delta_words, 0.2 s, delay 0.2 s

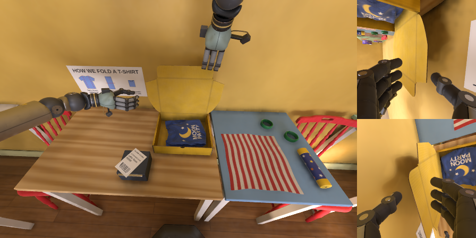R 129 225 542, 3 89 46, -20 46 -87, 49, tips 0 -35 145, 23 32 147, 0 32 146, -23 32 146. L -218 403 536, 86 23 45, -45 -6 89, 50, tips 0 34 145, 23 -33 146, 0 -33 147, -23 -33 146. Base. Head 2 46. Camera 633, 0 72 69, 100 0 0

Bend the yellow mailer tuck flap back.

R left 35 down 2 away 28 tipaway 2 ccw 7 tipright 3 open 1t500500500i500500499m500500500r500500500 L left 7 up 1 away 13 tipaway 3 ccw 3 tipright 9 open 1t500501500i500500501m500500500r500500500 B500500500 E500500
